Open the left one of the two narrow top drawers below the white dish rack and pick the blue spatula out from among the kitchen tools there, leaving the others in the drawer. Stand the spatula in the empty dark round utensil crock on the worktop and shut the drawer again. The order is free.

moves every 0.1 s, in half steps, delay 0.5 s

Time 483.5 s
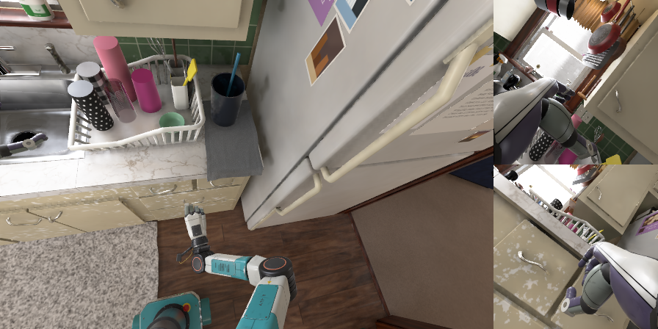C562 R483734310475557578483418555024t516519606i516578605m506537586r492531578l482532570e555670246 L408602317556507582579525444093t515510622i521397619m504395623r487394619l472399598e365667222

hold
hold
hold
hold
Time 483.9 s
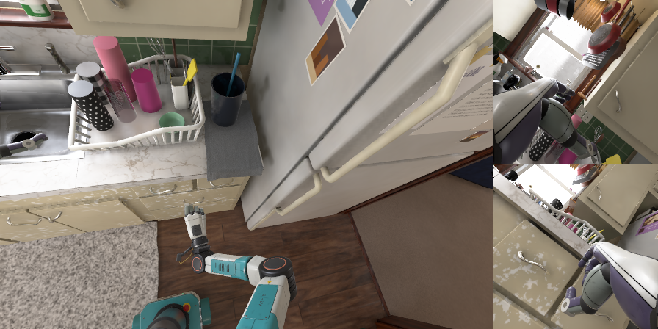C562 R483734310475557578483418555024t516519606i516578605m506537586r492531578l482532570e555670246 L408602317556507582579525444093t515510622i521397619m504395623r487394619l472399598e365667222

done
